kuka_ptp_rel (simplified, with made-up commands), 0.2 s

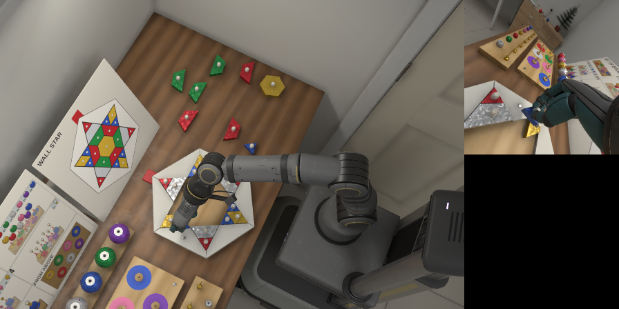R joints -24 15 -4 98 41 52 -78, 450 249 77, 2 1 -100, 24 97 2, 4, tips 13 29 104, 19 45 105, 5 47 105. Torso joints 384. Base. Camera 324 559 1461, 7 -37 -93, -90 -43 11

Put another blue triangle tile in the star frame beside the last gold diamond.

PTP_REL {A1 0.65, A2 -0.63, A3 -0.56, A4 1.09, A5 0.20, A6 -1.03, A7 0.94}
GRIP(0.3)
